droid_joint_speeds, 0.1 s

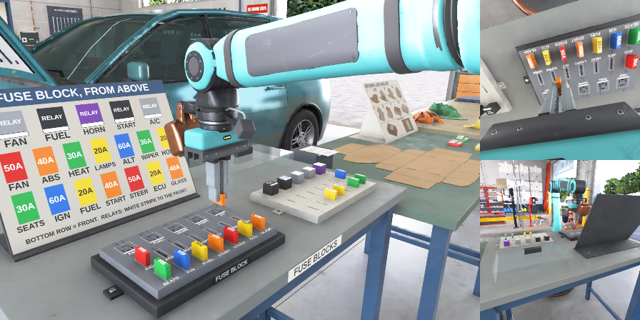R joints 17 -14 113 -1 81 -6, 492 -131 104, 0 -1 -100, 18 98 -1, 8. Camera 123 389 354, 51 -81 -28, -85 -53 1

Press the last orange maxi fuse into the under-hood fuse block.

[-0.50, 0.01, 0.02, 0.00, -0.03, 0.50, 1.00]
